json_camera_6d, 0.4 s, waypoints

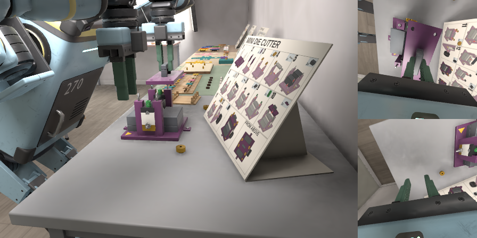R -103 -55 548, 5 95 32, 18 -33 93, 37. L -37 -151 794, 5 94 32, 98 1 -18, 16. Base. Camera 311, -4 -94 -33
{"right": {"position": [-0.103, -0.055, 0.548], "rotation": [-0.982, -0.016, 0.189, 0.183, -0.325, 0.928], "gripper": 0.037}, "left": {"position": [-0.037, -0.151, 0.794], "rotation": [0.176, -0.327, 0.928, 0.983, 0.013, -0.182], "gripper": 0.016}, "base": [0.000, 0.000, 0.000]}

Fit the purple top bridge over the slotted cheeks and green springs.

{"right": {"position": [-0.101, -0.055, 0.547], "rotation": [-0.982, -0.017, 0.188, 0.184, -0.325, 0.928], "gripper": 0.037}, "left": {"position": [-0.036, -0.152, 0.793], "rotation": [0.176, -0.327, 0.929, 0.983, 0.014, -0.181], "gripper": 0.007}, "base": [-0.042, 0.001, 0.000]}
